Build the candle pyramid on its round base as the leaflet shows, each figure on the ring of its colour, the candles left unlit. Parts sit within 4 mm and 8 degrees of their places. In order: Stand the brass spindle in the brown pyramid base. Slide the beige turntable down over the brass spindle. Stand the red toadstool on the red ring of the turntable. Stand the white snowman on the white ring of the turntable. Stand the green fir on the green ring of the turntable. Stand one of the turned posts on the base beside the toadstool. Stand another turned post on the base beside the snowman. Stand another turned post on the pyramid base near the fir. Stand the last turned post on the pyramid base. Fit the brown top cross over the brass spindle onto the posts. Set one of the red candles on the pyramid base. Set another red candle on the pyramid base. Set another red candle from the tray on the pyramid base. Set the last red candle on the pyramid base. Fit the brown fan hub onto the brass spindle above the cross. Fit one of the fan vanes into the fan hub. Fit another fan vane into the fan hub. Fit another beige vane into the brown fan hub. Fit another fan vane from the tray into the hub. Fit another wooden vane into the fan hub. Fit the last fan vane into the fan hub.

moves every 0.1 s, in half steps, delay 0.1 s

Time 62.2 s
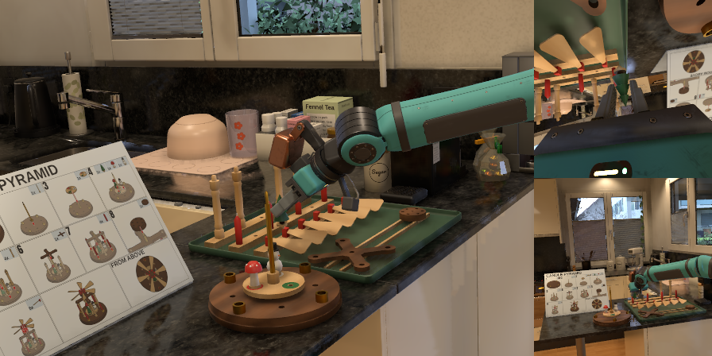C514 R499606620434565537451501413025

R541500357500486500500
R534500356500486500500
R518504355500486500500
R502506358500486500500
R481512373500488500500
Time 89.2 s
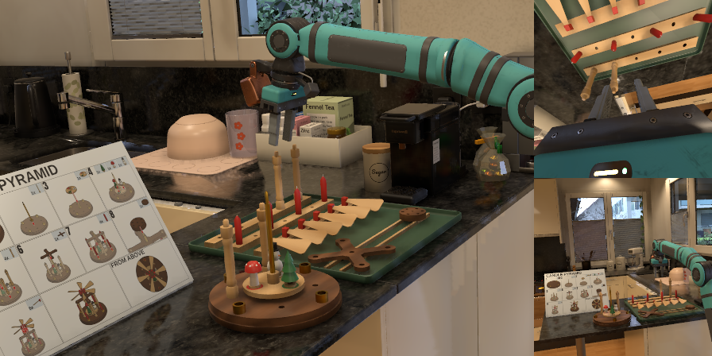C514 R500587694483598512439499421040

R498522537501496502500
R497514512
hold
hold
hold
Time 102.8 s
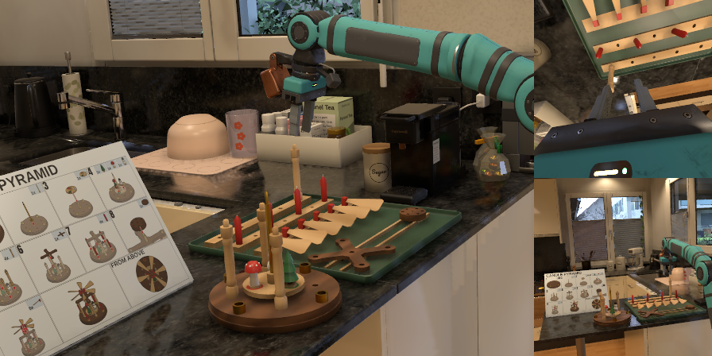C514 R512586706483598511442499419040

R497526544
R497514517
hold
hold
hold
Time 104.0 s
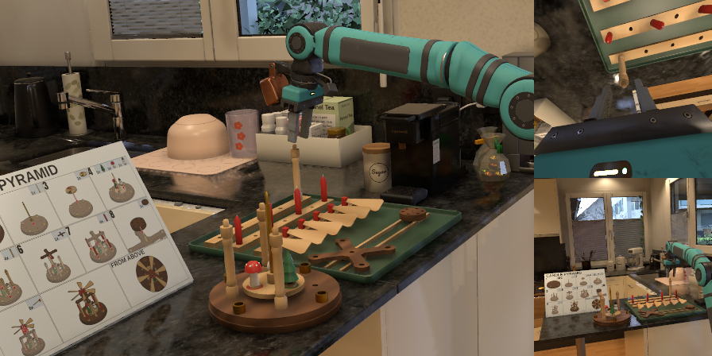C514 R511591716483598512441500419040

R499508498
R496520501
R491532504
R489538505
R491534504
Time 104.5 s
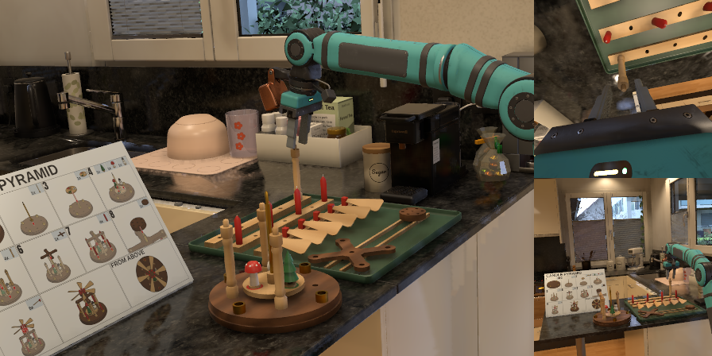C514 R510596717483598512441500419040

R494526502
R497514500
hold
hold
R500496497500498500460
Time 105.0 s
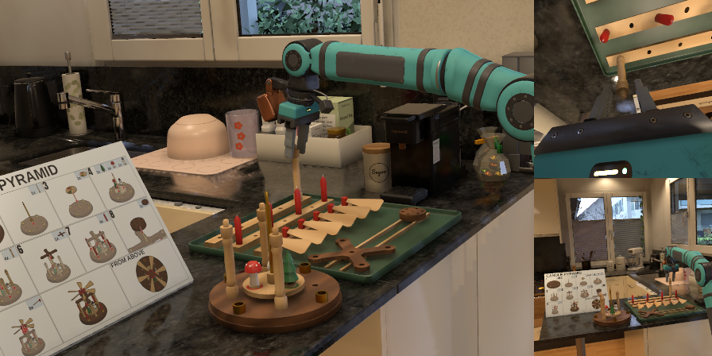C514 R508601718483598512441500419040

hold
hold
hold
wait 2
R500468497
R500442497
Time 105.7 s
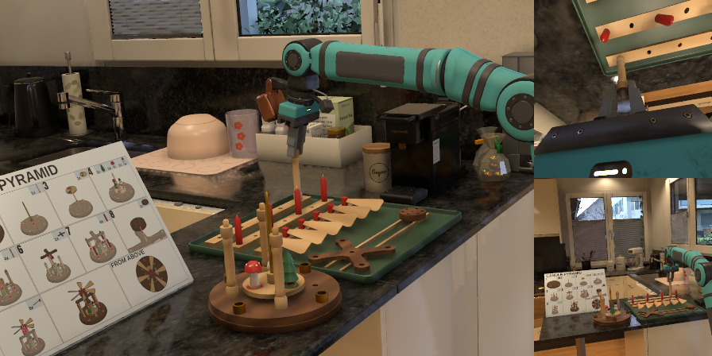C514 R508601718483598512442500419019

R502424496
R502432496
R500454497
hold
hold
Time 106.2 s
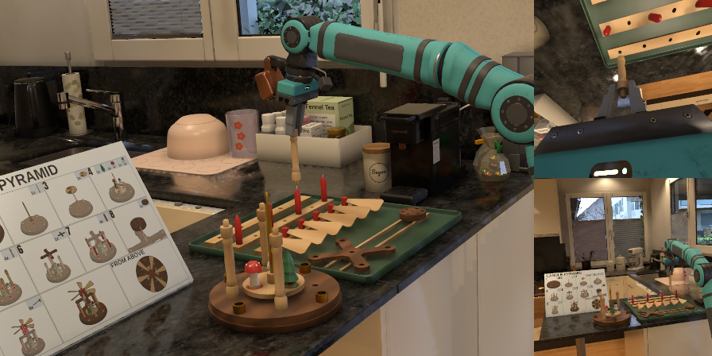C514 R508588718483598512442500419019

hold
R507488485500502500500
R511482467499502498500
R521476433498504497500
R527476401496506495500
R532478375496508495500
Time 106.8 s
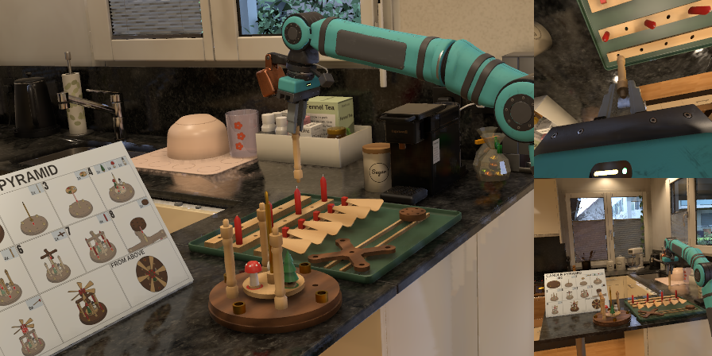C514 R510585713484598511441500419019

R531480362496508495500
R526486356496508495500
R523492355495508494500
R519494356496508495500
R514496355497508497500
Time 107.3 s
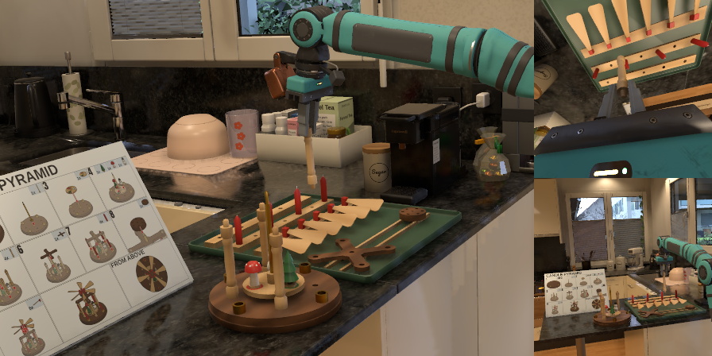C514 R516582683489599510436500423019

R510496355497508497500
R508498355496508498500
R504502356497508500500
R503502356499508501500
R501502356500506500500
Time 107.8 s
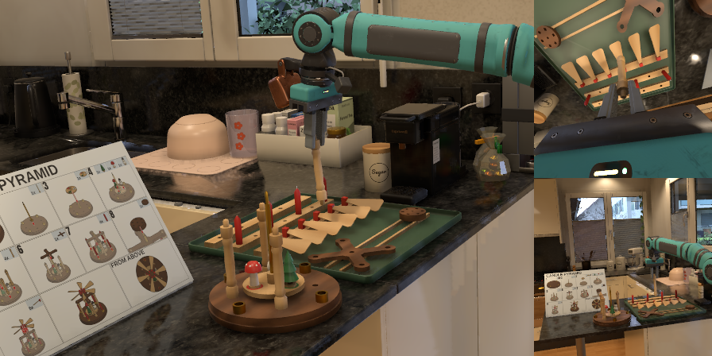C514 R518582650492599509431500428019

R497504357500506500500
R493506357499506501500
R490508359500508503500
R489510359501508504500
R487512359502508504500
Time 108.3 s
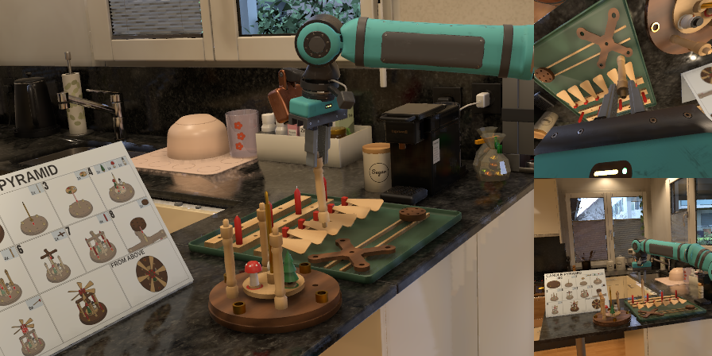C514 R517584617491599510427501432019

R484514358502506504500
R481518362504506504500
R482522378505506504500
R482524398505504504500
R488524430502502504500
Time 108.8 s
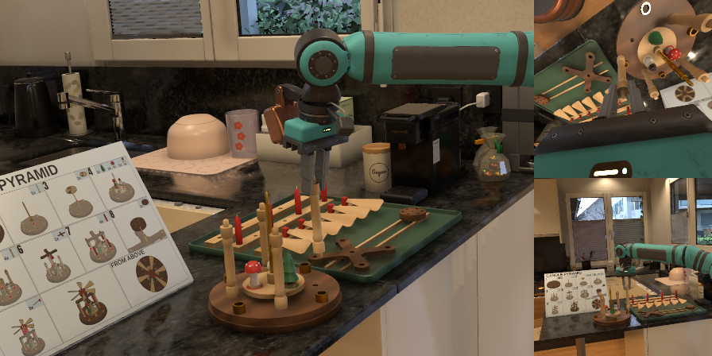C514 R513588586489598515423501436019

R493522458
R500514484500502503500
hold
R502498501
hold
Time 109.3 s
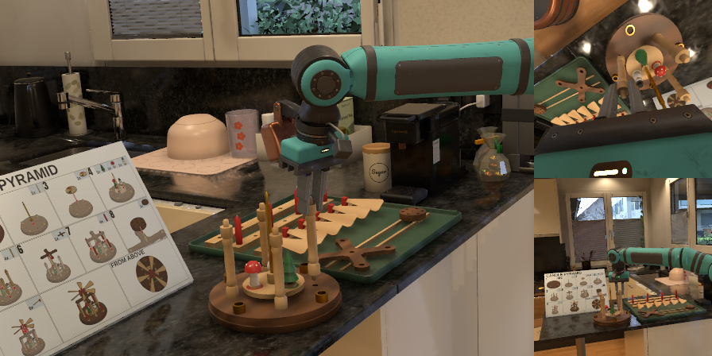C514 R511593576487598516422500437019

hold
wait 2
R503496505
R505496507
hold
hold
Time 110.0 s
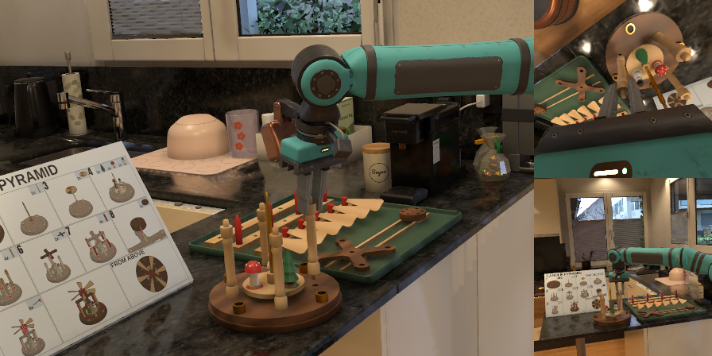C514 R511592576487598516422500437019

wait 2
R503498500
R503502500
R503506500
R503508500
R504510501
R504510501
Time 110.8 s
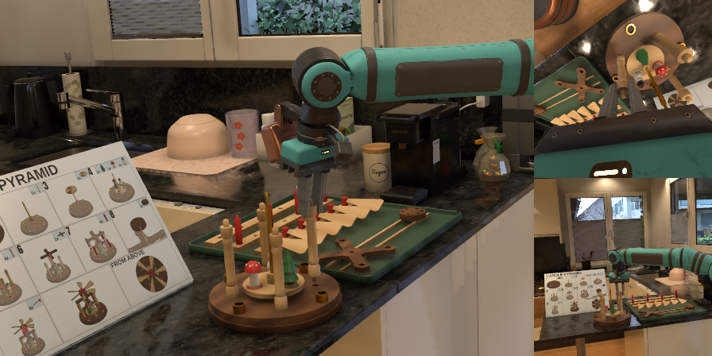C514 R511594576487598516422500437019

R503512503
R502510501
R502510501
R503510500
R503510500
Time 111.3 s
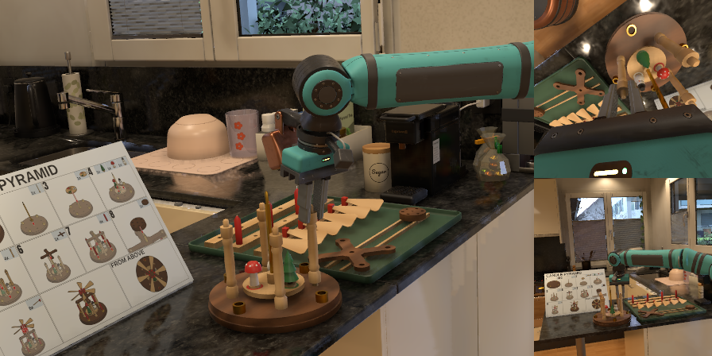C514 R511597576487598516422500437019

R504506501
R503502503
hold
hold
R502498501500500500517
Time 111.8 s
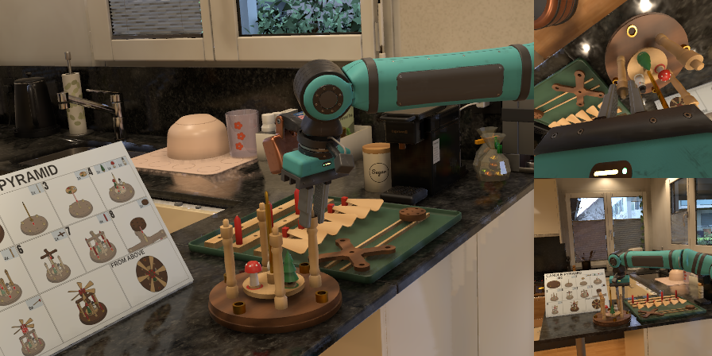C514 R511598576487598516422500437019

hold
hold
hold
hold
hold
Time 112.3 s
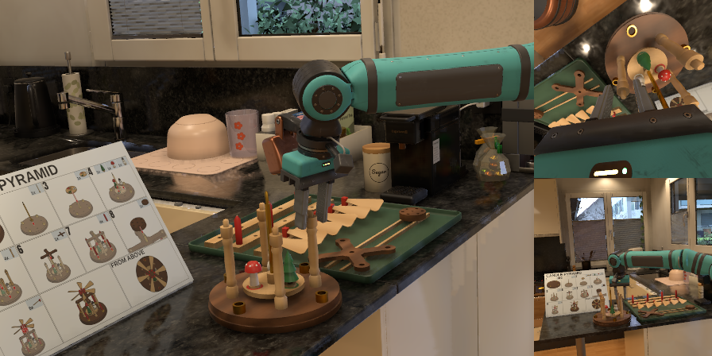C514 R511598576487598516422500437036

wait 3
R507468498
R509438495
R515416504498498499500
R518418522498496499500
R525444554495494496500
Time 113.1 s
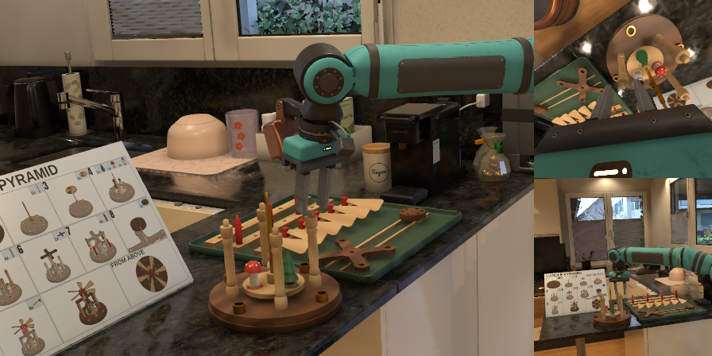C514 R512590576487598516422500437036

R530478580494492495539
R537524599491488492500
R539558608489484491500
R544584604490482491500
R543600597491482489500
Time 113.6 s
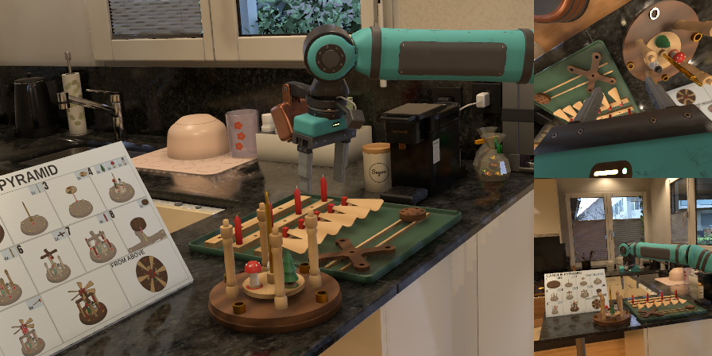C514 R519588593491599509428500431075

R543608589492482489500
R542610584493482490500
R542602572493484492500
R536588559496486495500
R526566540498490497500
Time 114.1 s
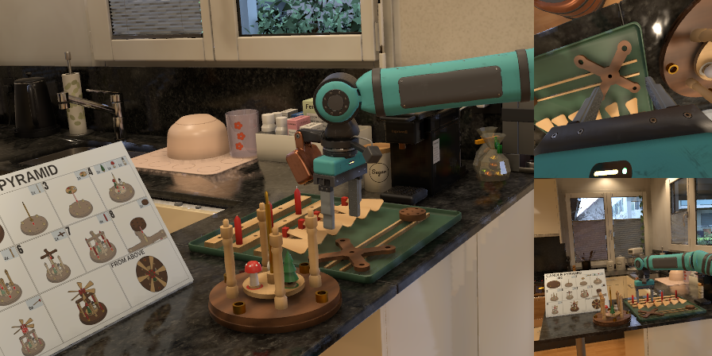C514 R528613614498600501438500421075

R515544524
R507522510
hold
hold
hold
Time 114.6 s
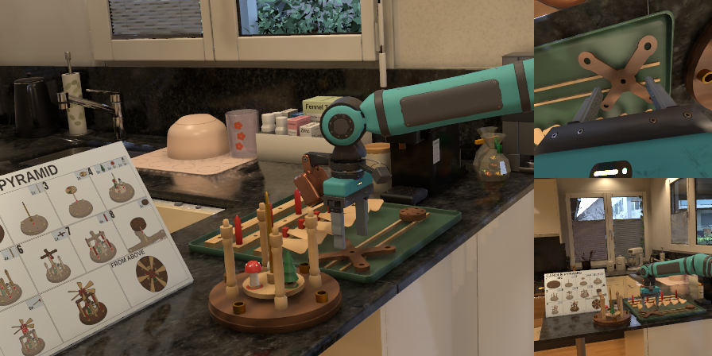C514 R531623619500600500442500419075

hold
hold
R500498497
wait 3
R503512500
R503528500
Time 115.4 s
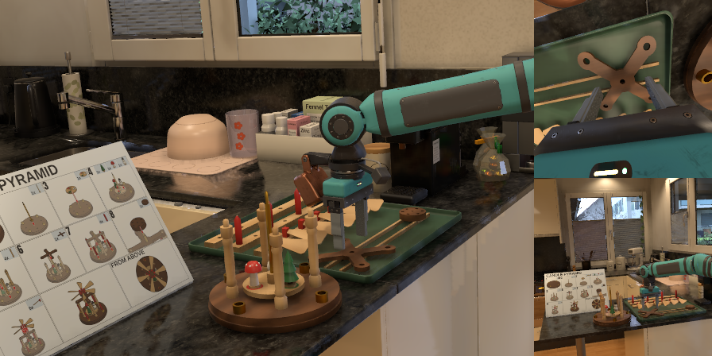C514 R531623619500600500442500419075

R503538500
R503536500
R502524499
hold
hold
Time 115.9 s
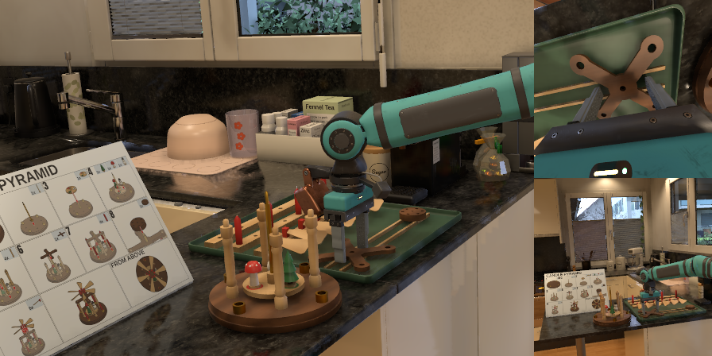C514 R531630619500600500442500419075

hold
R503496500499500498460
R503496500499500498460
R503498500500500500460
R502498499500500500490
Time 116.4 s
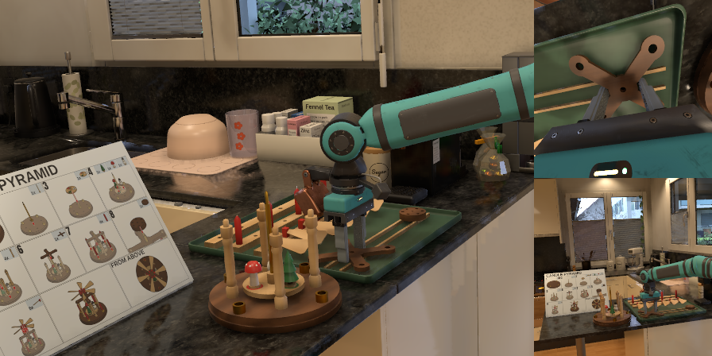C514 R531630619500600499442500419053

R502498499500500500490
R500498500500500500490
R503498500
R503498500
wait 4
R502476499
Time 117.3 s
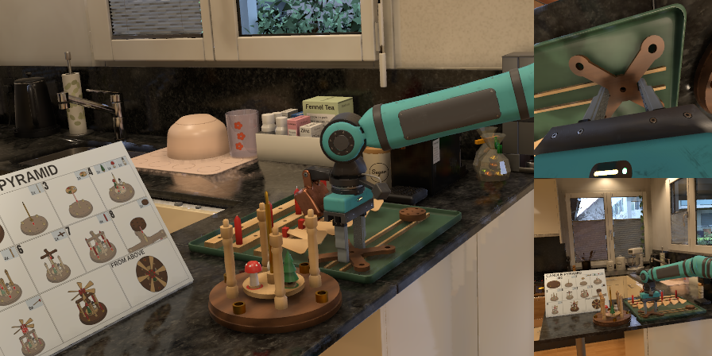C514 R531630619500600500442500419052

R502454499
R502440499
R503444500
R501464502
hold
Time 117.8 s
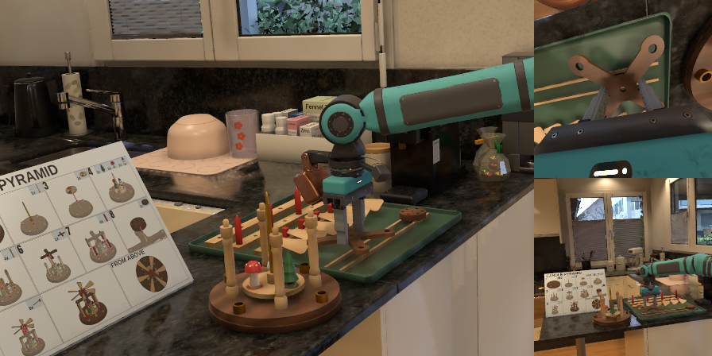C514 R531621619500600500442500419052

hold
R502498499
hold
R502496499
R498484494
R493466487
R482436471
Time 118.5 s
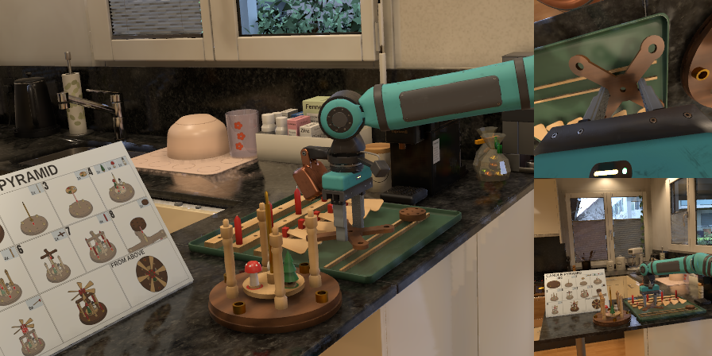C514 R531619619500600500442500419052

R472412454
R458394439
R452388429
R445388424
R441394421
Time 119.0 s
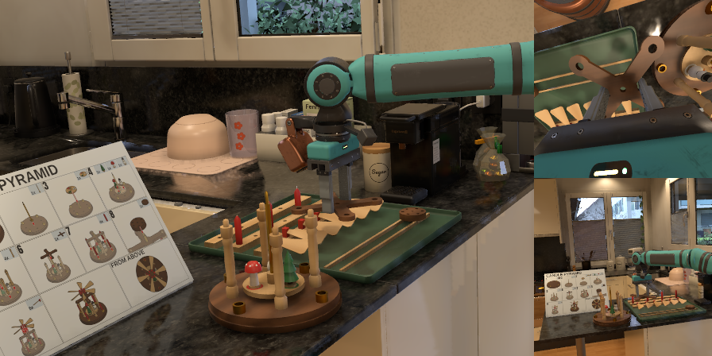C514 R524600608500600500442500419052

R433402417
R428412414
R420430405
R416448403
R419478408
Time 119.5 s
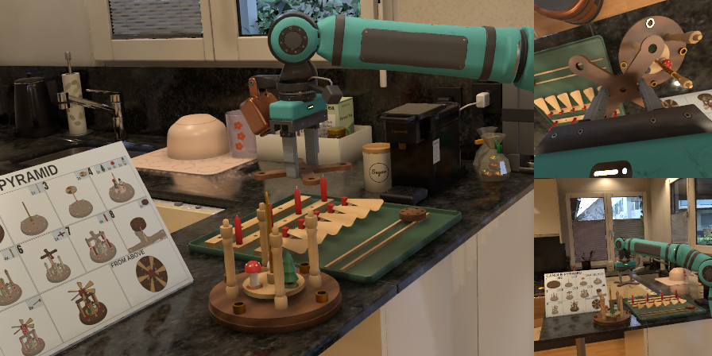C514 R508579589500600500442500419052

R431502421
R457520447
R477522472
R494516492
hold
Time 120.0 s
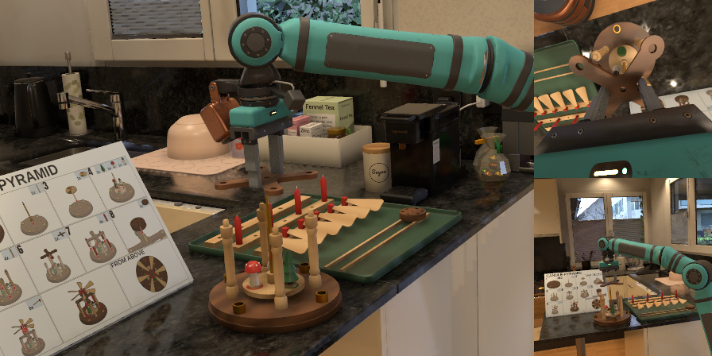C514 R494579573501600500442500419052

R503500500
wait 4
R504496502
hold
hold
R504498502
R504500502
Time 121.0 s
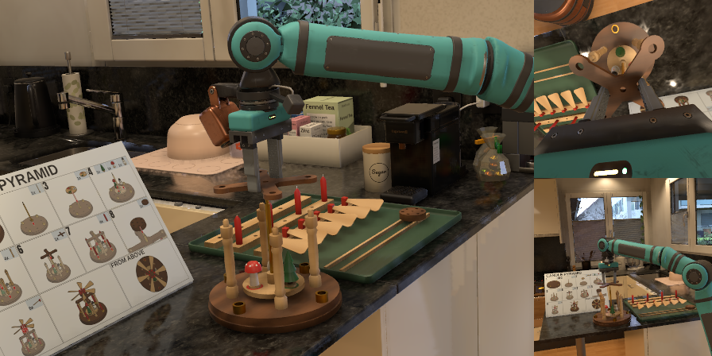C514 R493580573500600500442500419052

R506504501
R506508501
R504510502
R501510502
R501510502
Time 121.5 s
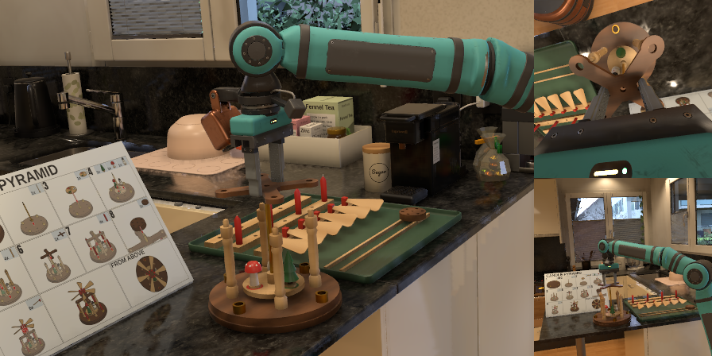C514 R494582573500600500442500419052

R503510500
R504510502
R504510502
R503510500
R503510500
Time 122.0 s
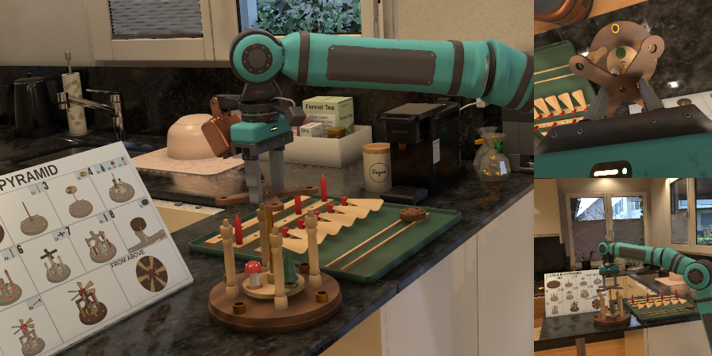C514 R494585573500600500442500419052

R503510500
R503512500
R503510500
R503510500
R504510502
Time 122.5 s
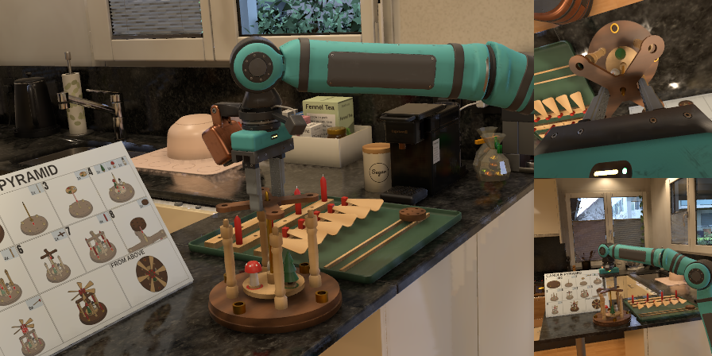C514 R494588573500600500442500419052

R502510503
R501510502
R501510502
R503510500
R503510500
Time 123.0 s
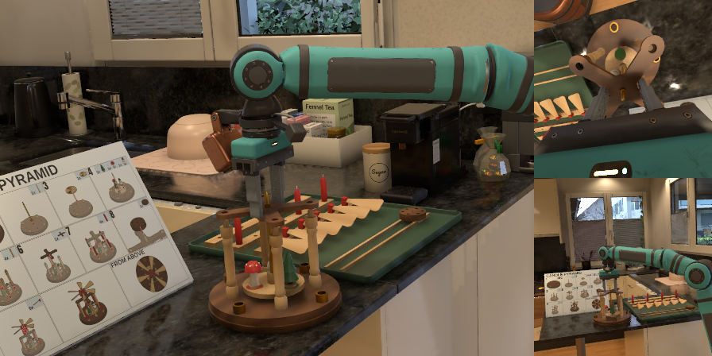C514 R494591573500600500442500419052

R503510500
R503510500
R504510502
R504510502
hold
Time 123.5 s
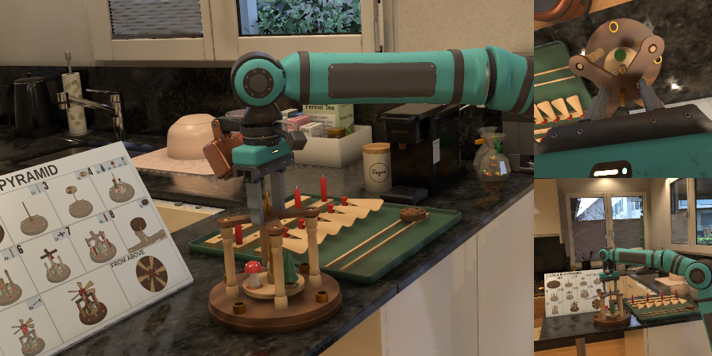C514 R494594573500600500442500419052

hold
hold
hold
R503498500500502500516
hold
hold
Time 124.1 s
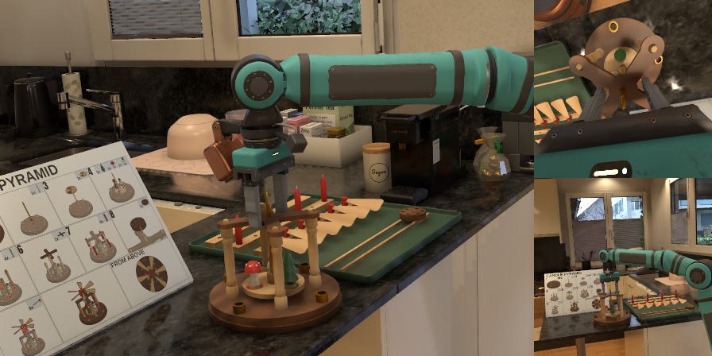C514 R494595573500600500441500419068

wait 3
R503480500
R501462504
R489448515
R473448534499500498500
R454462566496500495500
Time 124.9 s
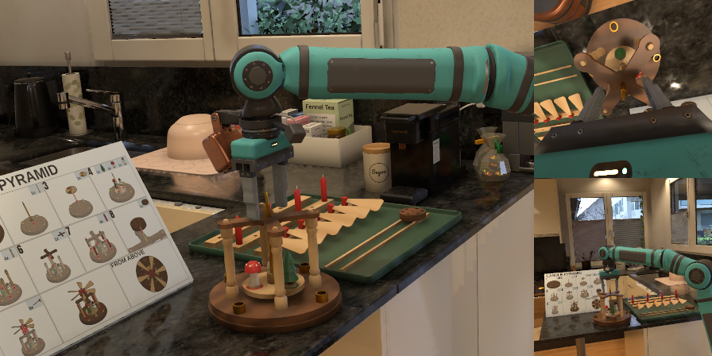C514 R493590574500600500441500419068

R445480597494500492466
R451500623493502490500
R461514633493502490500
R473526636493500490500
R480536637494500492500
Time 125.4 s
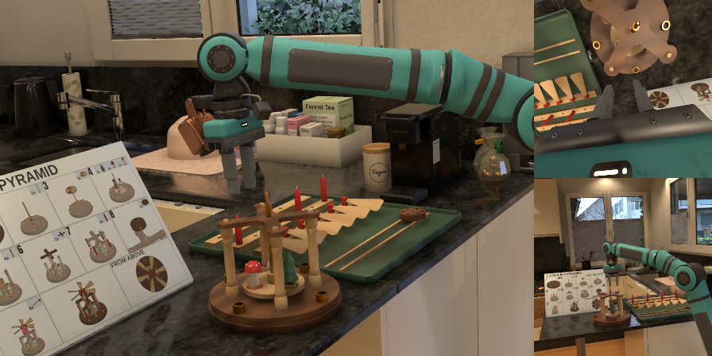C514 R482587595506600495440500420034

R485544635494500492500
R489546633494500492500
R489552630495498494500
R487556627497498492500
R486556612498498494500
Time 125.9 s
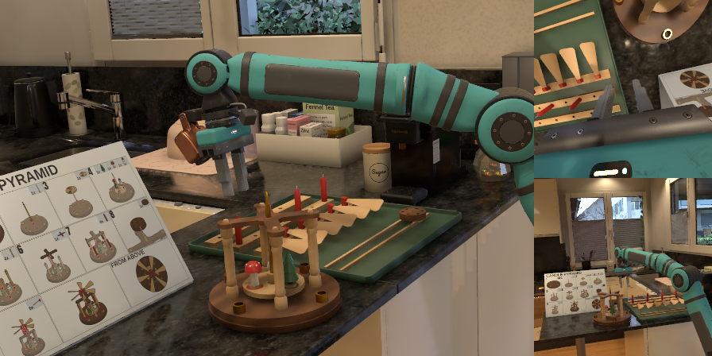C514 R478597626513599490441499420034

R487552594496498495500
R491542563
R496532535
R499516513
R501506504502500499500
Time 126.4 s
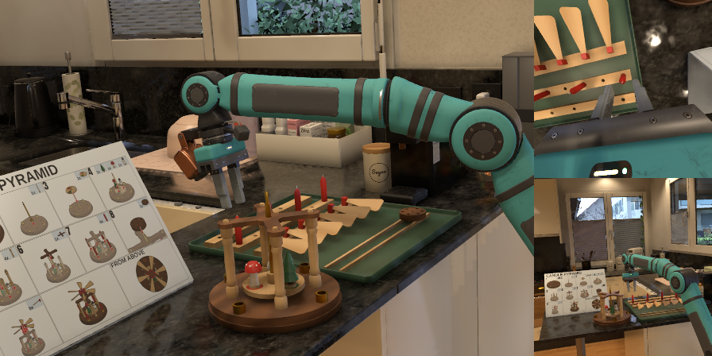C514 R475609645516598487442499419034

hold
hold
R502496499
hold
hold
